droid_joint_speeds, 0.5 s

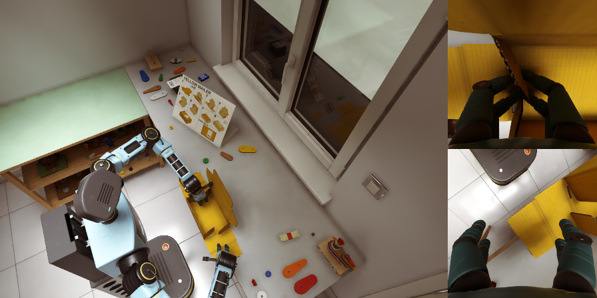R joints 43 75 -66 120 80 -66 -15, 374 -246 804, 2 26 -97, 54 81 23, 112, tips 18 -65 131, 19 66 131, -19 66 131, -19 -66 131. L joints 78 33 -108 105 -117 67 -12, 440 94 769, 18 0 -98, -4 -100 0, 0, tips 20 5 130, 19 -10 128, -19 -8 128, -19 7 128. Torso joints 669. Base. Camera 240 -523 2197, 27 49 -83, 88 -48 0

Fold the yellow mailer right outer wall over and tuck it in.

[-0.22, 0.42, -0.10, 0.13, 0.22, 0.44, -1.01, 0.00, 0.000, 0.000, 0.000, 0.000, 0.000, 0.000, 0.000, 0.000, 0.000, 0.000, 0.000, 0.000, 0.00, 0.00, 0.00, 0.00, 0.00, 0.00, 0.00, 1.00, 0.000, 0.000, 0.000, 0.000, 0.000, 0.000, 0.000, 0.000, 0.000, 0.000, 0.000, 0.000, 0.000, 0.000, 0.000, 0.000]
